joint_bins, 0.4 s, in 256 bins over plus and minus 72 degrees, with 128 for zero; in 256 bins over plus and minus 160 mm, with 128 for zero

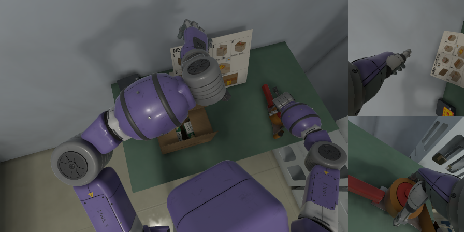R joints 96 41 -104 47 59 -72 109, 578 -478 40, 0 0 -100, 3 -100 0, 96, tips 15 -20 119, 21 111 122, 4 103 125, -12 104 122. L joints 142 26 -85 92 59 -86 36, 593 78 541, 44 38 -81, -88 36 -31, 0, tips 65 -95 80, 23 -80 105, 5 -84 111, -14 -79 105. Torso joints 464. Base. Camera 234 121 987, 35 -2 -94, -4 -100 0

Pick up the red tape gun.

128 128 128 127 128 128 128 243 128 155 132 128 109 134 128 120 129 128 125 128 128 128 128 128 128 128 128 0 128 128 128 128 128 128 128 128 128 128 128 128 128 128 128 128
